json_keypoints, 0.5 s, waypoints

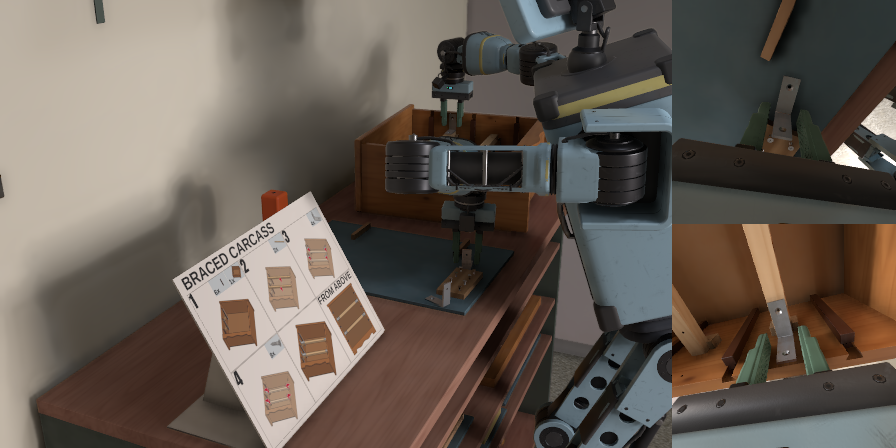R 380 -777 165, 0 -3 -100, 98 -21 0, 34. L 287 -82 37, 1 0 -100, -100 3 -1, 33. Base. Camera 205 1553 750, 21 -91 -36, -98 -21 -2
{"right": {"points": [380.4, -773.6, 284.9, 353.4, -771.0, 164.9, 406.6, -782.3, 164.9]}, "left": {"points": [285.8, -82.4, 157.2, 259.8, -81.1, 37.1, 313.3, -82.7, 37.4]}, "base": [0.0, 0.0, 0.000]}

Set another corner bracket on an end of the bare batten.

{"right": {"points": [380.2, -773.9, 284.9, 353.2, -771.2, 164.8, 406.3, -782.6, 164.9]}, "left": {"points": [286.0, -83.4, 157.2, 276.4, -82.6, 37.2, 296.9, -83.2, 37.3]}, "base": [-0.1, -0.2, 0.000]}
